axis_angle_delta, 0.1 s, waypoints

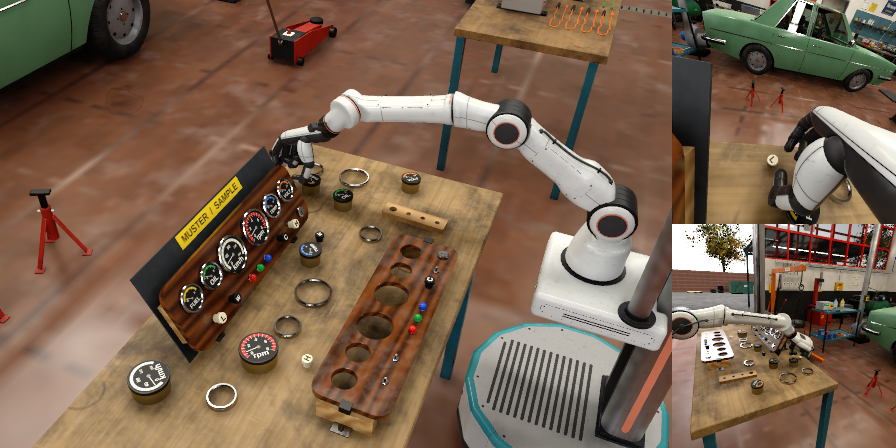R 928 115 44, 11 34 -94, 94 -35 -2, 20, tips 24 38 155, 24 96 157, 9 62 105, -14 57 94, -30 55 84. Base. Camera 227 1493 1114, 29 -73 -62, -92 -39 3

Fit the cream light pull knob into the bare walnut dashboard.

position: 0.5 -0.1 -0.1; rotation: 0.34 -0.91 -0.22 1.1; thumb: 0.0 0.0 0.1; index: -0.1 0.0 0.0; middle: 0.0 0.0 -0.1; ring: 0.0 0.0 0.0; little: 0.0 0.0 -0.1
base: 0.0 0.0 0.0
